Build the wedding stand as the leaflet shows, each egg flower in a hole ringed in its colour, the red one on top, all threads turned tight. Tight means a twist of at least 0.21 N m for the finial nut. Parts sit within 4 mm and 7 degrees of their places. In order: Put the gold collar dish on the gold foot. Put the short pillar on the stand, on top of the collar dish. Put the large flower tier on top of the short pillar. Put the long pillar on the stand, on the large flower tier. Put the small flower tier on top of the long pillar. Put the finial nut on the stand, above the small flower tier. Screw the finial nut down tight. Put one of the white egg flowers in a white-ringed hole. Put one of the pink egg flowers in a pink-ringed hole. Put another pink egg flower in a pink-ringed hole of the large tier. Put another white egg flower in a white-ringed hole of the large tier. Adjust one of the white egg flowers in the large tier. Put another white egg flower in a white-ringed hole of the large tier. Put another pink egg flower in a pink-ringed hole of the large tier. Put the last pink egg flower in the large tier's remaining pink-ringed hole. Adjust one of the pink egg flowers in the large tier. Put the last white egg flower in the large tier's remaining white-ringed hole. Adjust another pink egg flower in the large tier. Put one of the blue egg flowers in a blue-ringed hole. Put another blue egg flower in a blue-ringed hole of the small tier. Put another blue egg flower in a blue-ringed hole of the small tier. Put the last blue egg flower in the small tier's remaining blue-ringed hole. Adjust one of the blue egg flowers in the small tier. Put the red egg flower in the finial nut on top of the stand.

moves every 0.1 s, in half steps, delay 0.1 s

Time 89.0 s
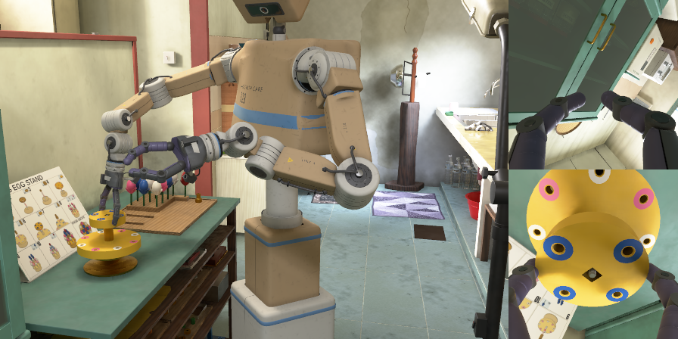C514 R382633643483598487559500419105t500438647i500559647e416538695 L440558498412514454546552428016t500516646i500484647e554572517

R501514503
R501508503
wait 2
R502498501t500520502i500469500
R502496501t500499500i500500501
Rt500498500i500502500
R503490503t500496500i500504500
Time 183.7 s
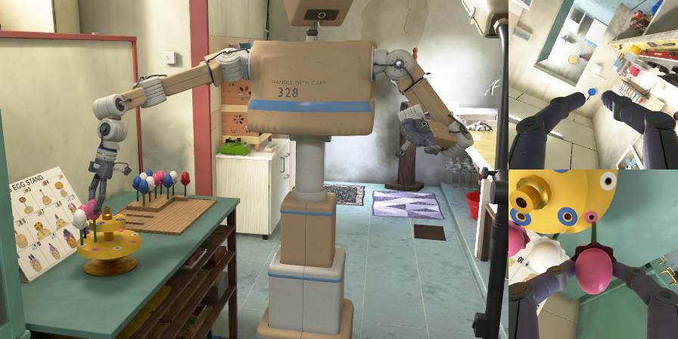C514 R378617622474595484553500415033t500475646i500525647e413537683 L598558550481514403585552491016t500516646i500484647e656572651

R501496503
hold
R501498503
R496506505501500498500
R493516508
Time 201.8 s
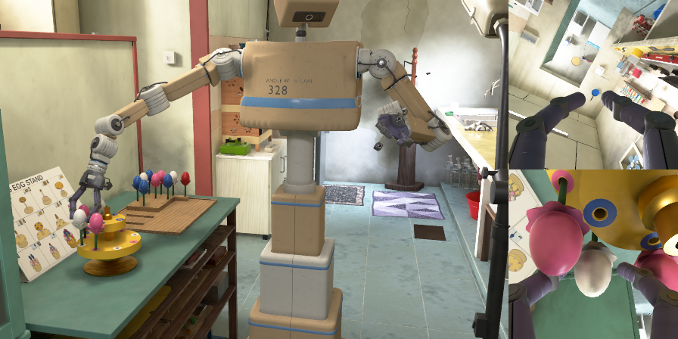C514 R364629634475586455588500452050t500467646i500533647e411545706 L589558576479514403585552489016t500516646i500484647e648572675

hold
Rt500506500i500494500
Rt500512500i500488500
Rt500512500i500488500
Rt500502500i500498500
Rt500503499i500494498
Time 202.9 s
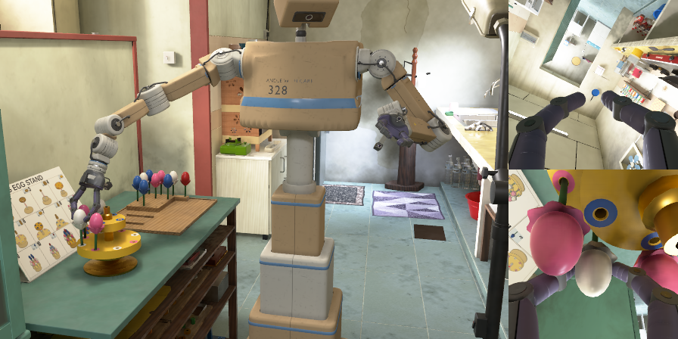C514 R364629633475586456588501452034t500475646i500525646e412545703 L589558576479514403585552489016t500516646i500484647e648572675

R508494496508500503500
R504492499
hold
hold
hold
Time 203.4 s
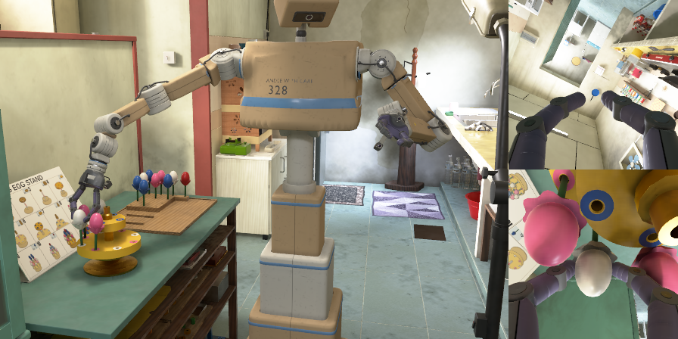C514 R364629632474588460588504452034t500475646i500525646e413544701 L589558576479514403585552489016t500516646i500484647e648572675

hold
hold
hold
R505494504
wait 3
Rt500503499i500495499
Rt500501500i500499500
Rt500498500i500502500
Rt500497500i500503500
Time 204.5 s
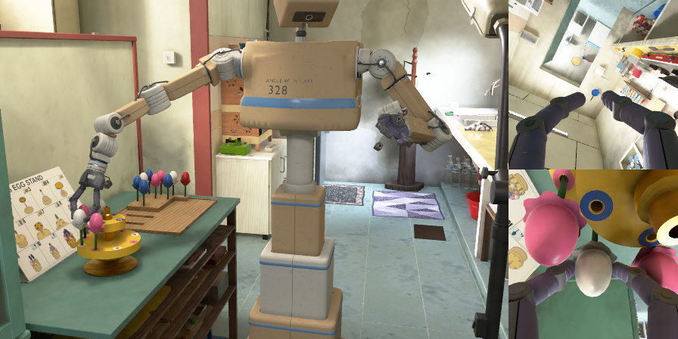C514 R364628632474588460588504452035t500474646i500526647e413544701 L589558576479514403585552489016t500516646i500484647e648572675

hold
Rt500497500
hold
Rt500499500
hold
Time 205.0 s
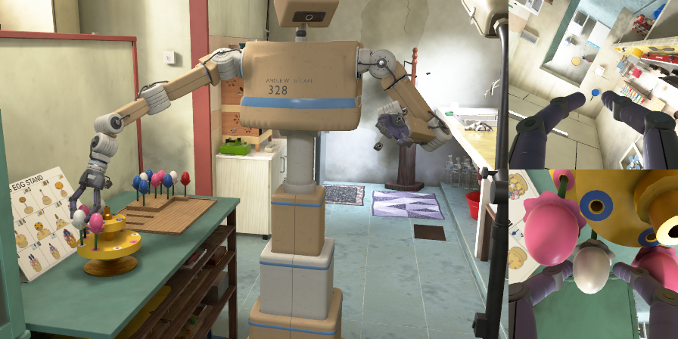C514 R364628632474588460588504452041t500470646i500529647e413544701 L589558576479514403585552489016t500516646i500484647e648572675

hold
hold
hold
hold
hold
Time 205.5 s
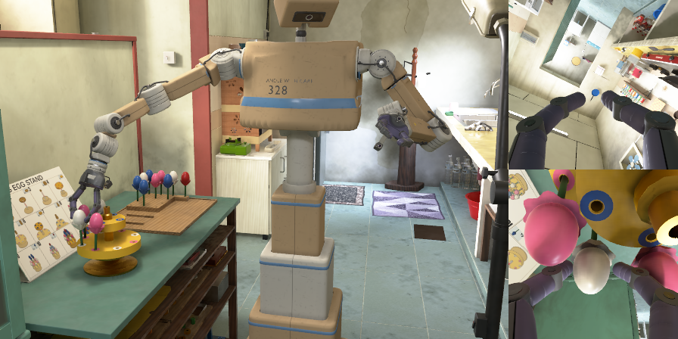C514 R364628632474588460588504452041t500470646i500529647e413544701 L589558576479514403585552489016t500516646i500484647e648572675

Rt500496500i500504500
R503494503
hold
R503488503i500502500
R504470501
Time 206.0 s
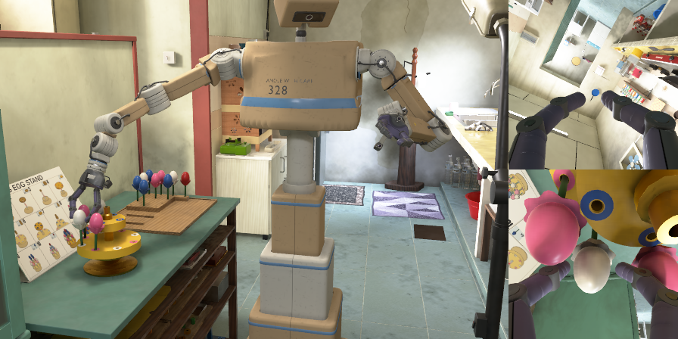C514 R364628632474588460588504452048t500467646i500532647e413544702 L589558576479514403585552489016t500516646i500484647e648572675

R502450507
R501434528503500499500
R497426552504502495500
R492436580504502493500
R489454602507500492500
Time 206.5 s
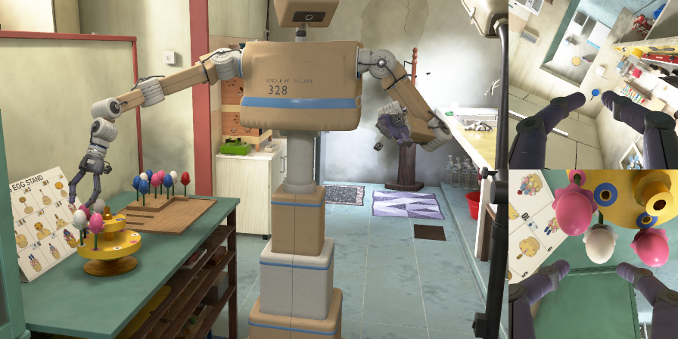C514 R363613639475589462587504451049t500467646i500533647e404536716 L589558576479513403585552489016t500516646i500484647e648572675

R487484612507500492500
R489514613507502492500
R491536602507502492500
R491544583504500493500
R494536561504500495500
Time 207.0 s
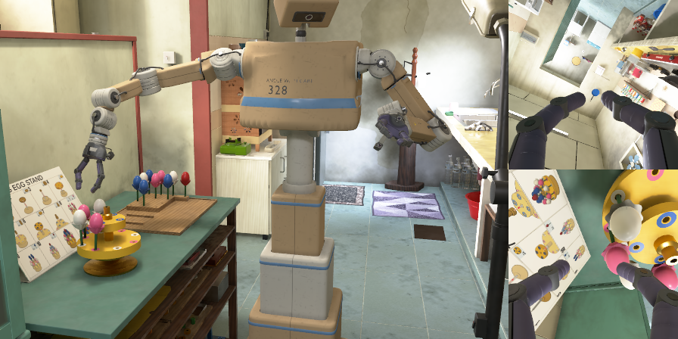C514 R359616667480592468587501450049t500467646i500533647e401531734 L589558576479514403585552489016t500516646i500484647e648572675

R498524544
R500510523
hold
hold
hold
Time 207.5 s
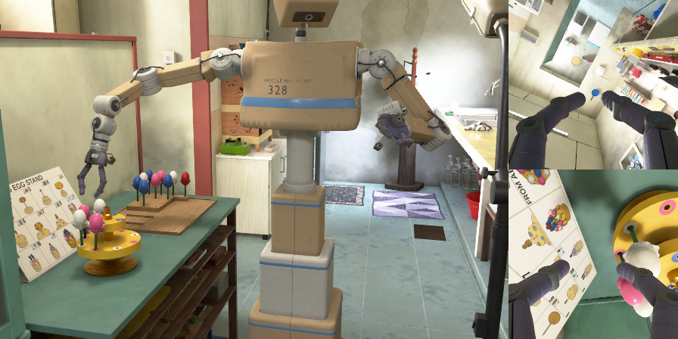C514 R358621675482593469587500450049t500467646i500533647e401531736 L589558576479514403585552489016t500516646i500484647e648572675

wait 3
R502498501
hold
R504496501
hold
B499500499
B494499492
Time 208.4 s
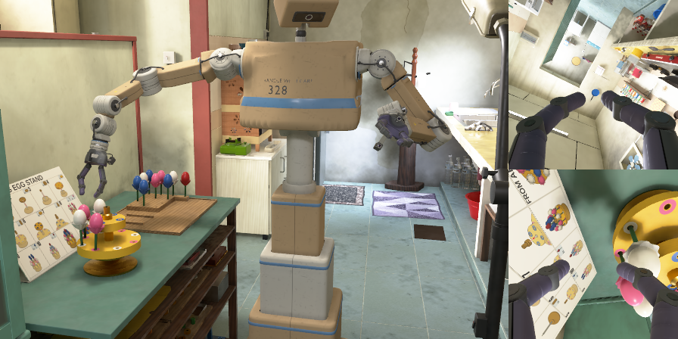C514 R358621675482593469587500450049t500467646i500533647e401531737 L588558576479514403585552489016t500516646i500484647e648572675

B485497480
B474494465
B464493452
B457492442
B450491433
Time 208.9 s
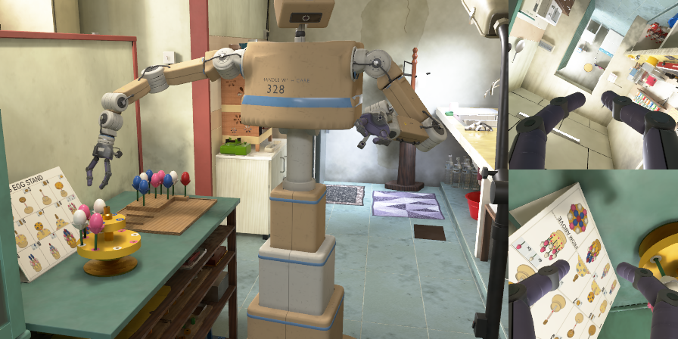C514 R355621718477593472579501438049t500467646i500533647e406530773 L568558586465513407582552477016t500516646i500484647e642572676

B446491429
R505496498500500500500 B445491427
B447491429
R503496497 B450491433
B457492443
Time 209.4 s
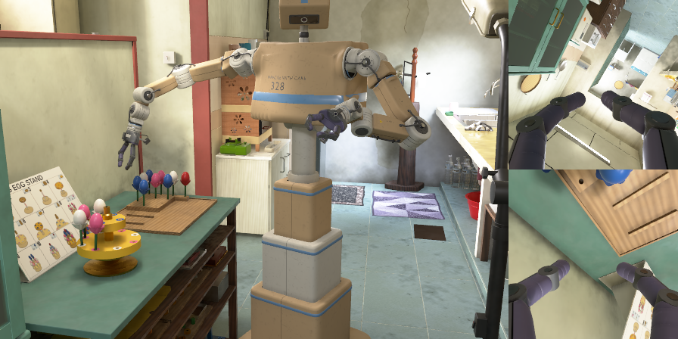C514 R365621795471593479560500420049t500467646i500533647e428531834 L537558613442513419573552456016t500516646i500484647e631572680

B465494454
B475495467
B487497482
hold
hold
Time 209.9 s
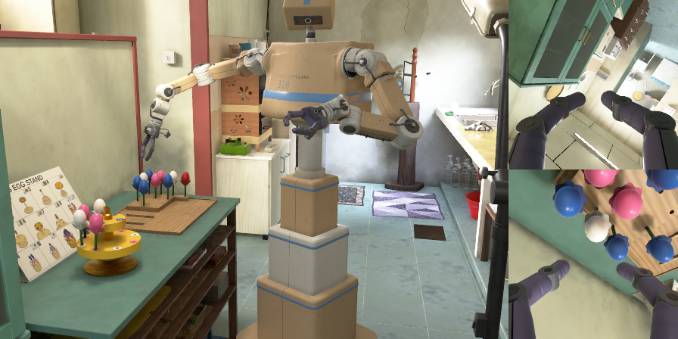C514 R375621825469593482551500414049t500467646i500533647e442531857 L526558625434513426568552449016t500516646i500484647e626572682

hold
hold
hold
hold
hold
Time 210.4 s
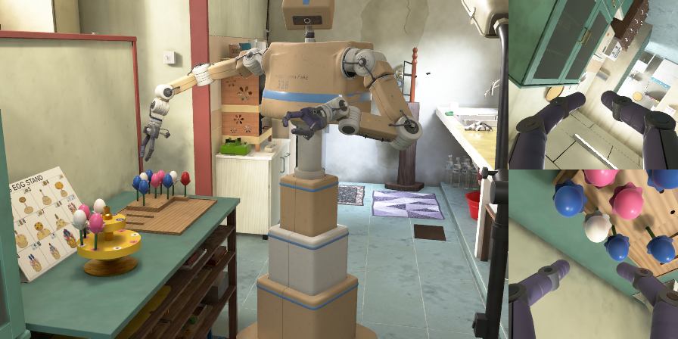C514 R374621825469593482551500414049t500467646i500533647e442531857 L526558625434514426568552449016t500516646i500484647e626572682

hold
hold
hold
R503518499
R499540496
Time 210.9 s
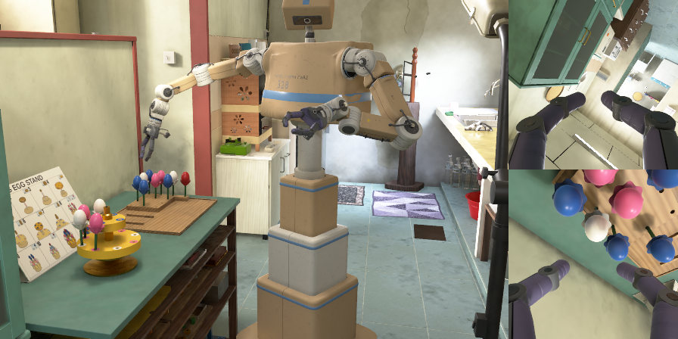C514 R374623824469593482551500414049t500467646i500533647e441532856 L526558625434514426568552449016t500516646i500484647e626572682

R497560490
R495568490
R498562493
R501550496
R504540501
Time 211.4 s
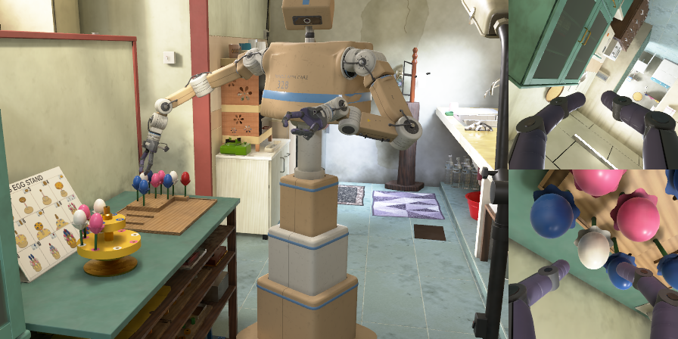C514 R373639822469593482551500414049t500467646i500533647e440544846 L526558625434514426568552449016t500516646i500484647e626572682

R504534499
R504518499
hold
hold
hold
hold
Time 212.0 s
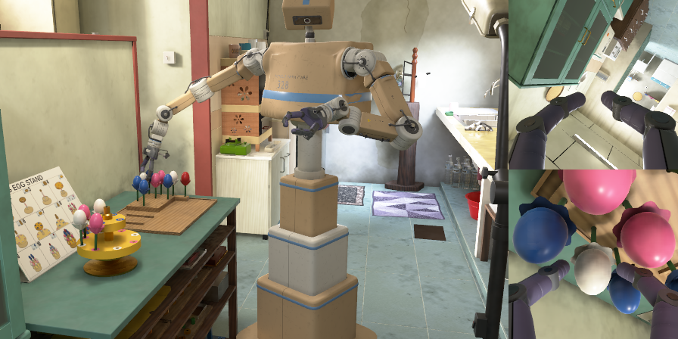C514 R373645822469593482551500414049t500467646i500533647e440548842 L526558625434514426568552449016t500516646i500484647e626572682

Rt500506500i500494500
Rt500512500i500488500
Rt500512500i500488500
Rt500502499i500497499
Rt500503498i500493497
Rt500505498i500491497
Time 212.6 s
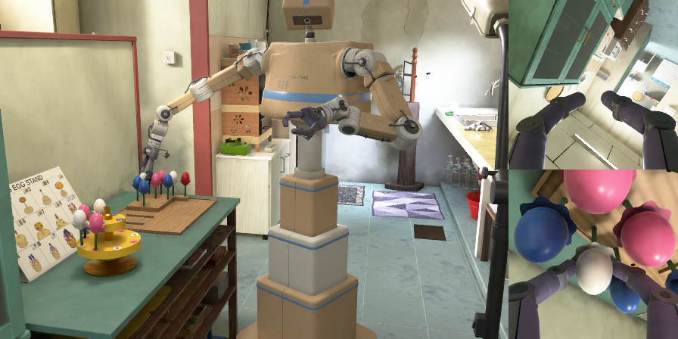C514 R373644822469593482551500414035t500474646i500526647e440547842 L526558625434514426568552449016t500516646i500484647e626572682

R502492501
R502468501t500506499
R504438499
R507402498
R515380494499500497500
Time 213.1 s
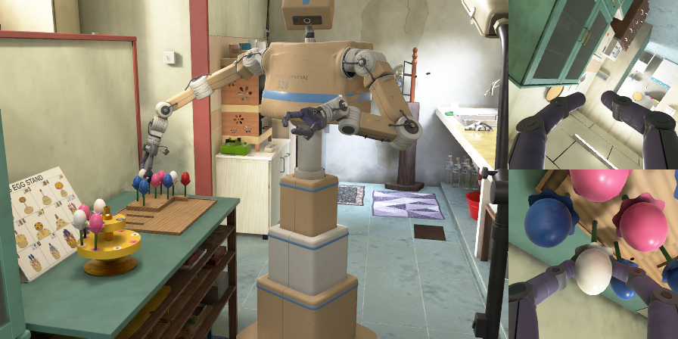C514 R373636822469593482551501414033t500475646i500525646e441540850 L526558625434514426568552449016t500516646i500484647e627572682

R536376476
R559388457
R571402448501498496500
R571412446
R557432458
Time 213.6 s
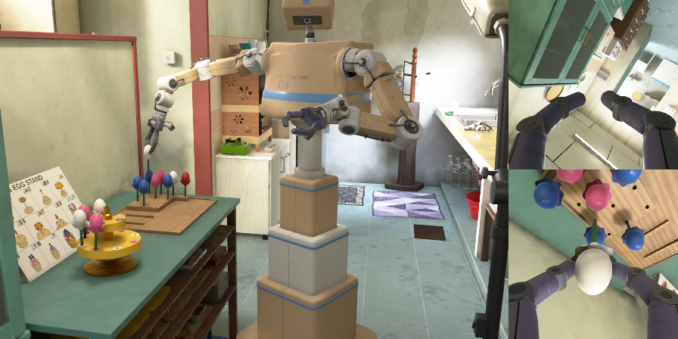C514 R385607813470594482551500414033t500475646i500525646e443522862 L526558625434513426568552449016t500516646i500484647e626572682

R539456473
R522476486
hold
hold
hold
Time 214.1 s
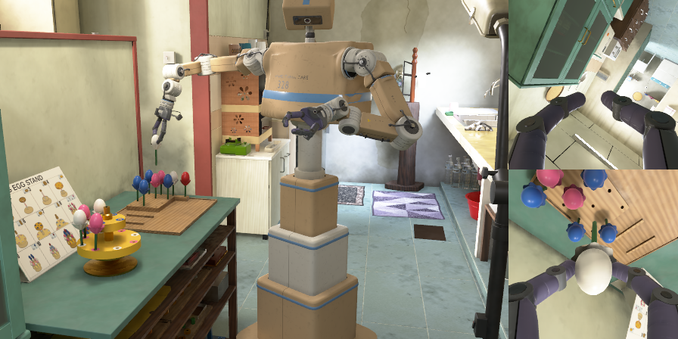C514 R392599808470594482551500414033t500475646i500525646e443521862 L526558625434514426568552449016t500516646i500484647e626572682

hold
B504502505
B510505513
B517508522
B524511531
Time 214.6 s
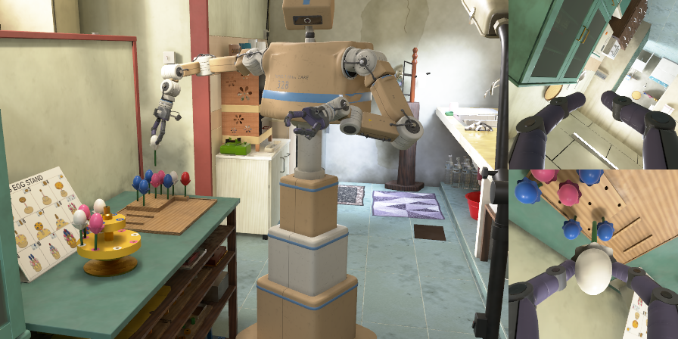C514 R390599801471594481554499416033t500475646i500525646e439521853 L529558621436513424570552451016t500516646i500484647e628572680

B530514540
B535517547
R504496501 B540520552
B543522556
B544522558
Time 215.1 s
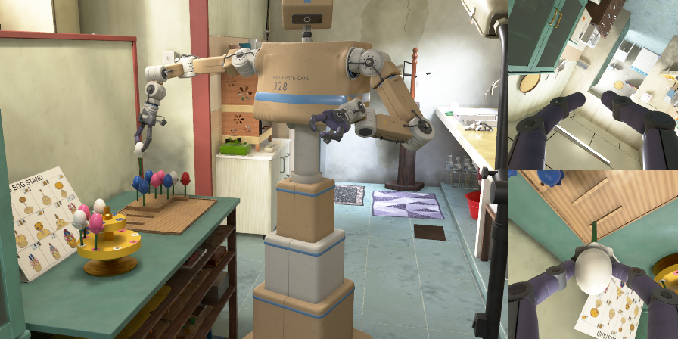C514 R382599753475594477567500426033t500475646i500525646e421521811 L549559599450514415577552463016t500516646i500484647e638572674

B545523560
B543522557
B543522557
B538519551
B535517546
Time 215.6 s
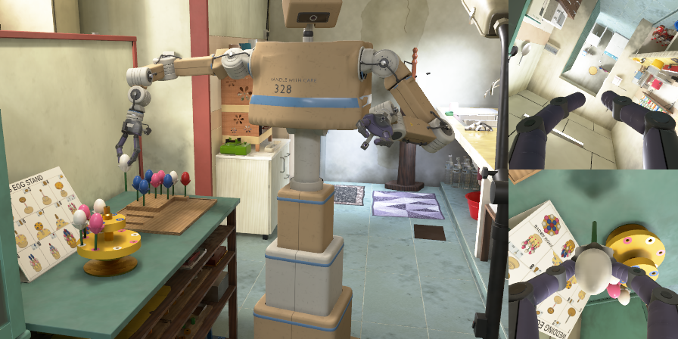C514 R385599690480594472581500442033t500475646i500525646e410520757 L581559576469514406583552480016t500516646i500484647e652572669

B530515539
B524512531
B517508522
B509504512
hold
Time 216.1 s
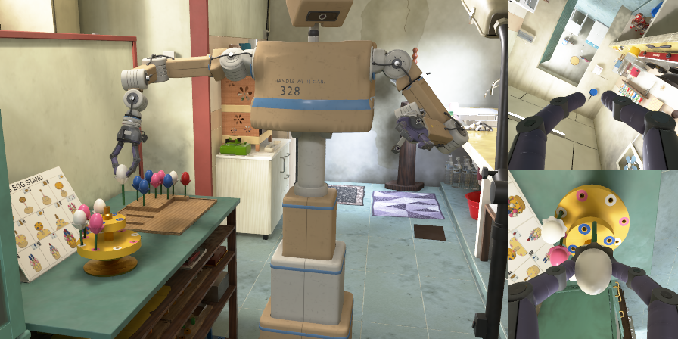C514 R393599656484594470588500452033t500475646i500525646e409520730 L601559566481514403585552490016t500516646i500484647e659572667

hold
hold
hold
hold
hold
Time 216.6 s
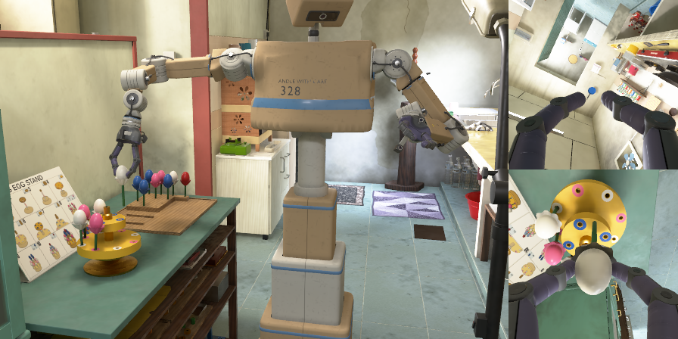C514 R392599656484594470588500452033t500475646i500525646e409521729 L601558566481514403585552491016t500516646i500484647e658572667

hold
hold
R522492497
R541492484
R545504460503500499500
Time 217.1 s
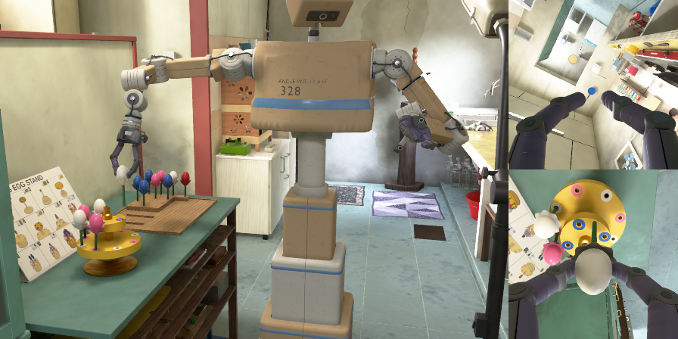C514 R395598655484594470588500452033t500475646i500525646e409522728 L601558566481514403585552491016t500516646i500484647e659572667

R538522437
R509544423503500499500
R481558420
R468558428501502498500
R469550437500502500500
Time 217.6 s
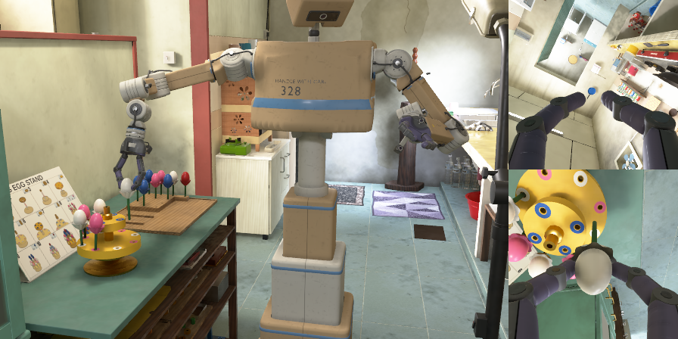C514 R398609637486595472588499452033t500475646i500525646e414537707 L601559566481514403585552491016t500516646i500484647e658572667

R476538454
R485524470
R492510487499500502500
hold
hold
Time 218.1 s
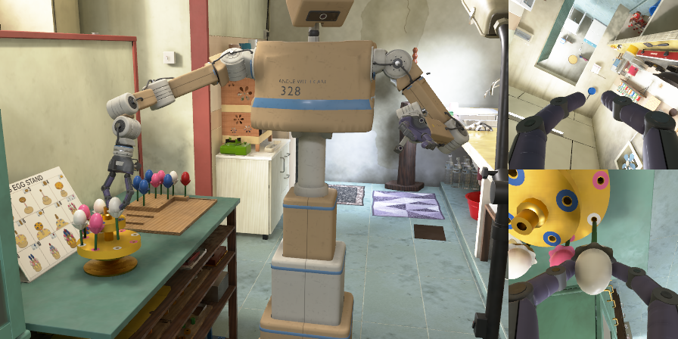C514 R393617627487595472588498452033t500475646i500525646e418540697 L601558566481514403585552491016t500516646i500484647e659572667

hold
hold
R502508494501500503500
R501520490503500503500
R503522492
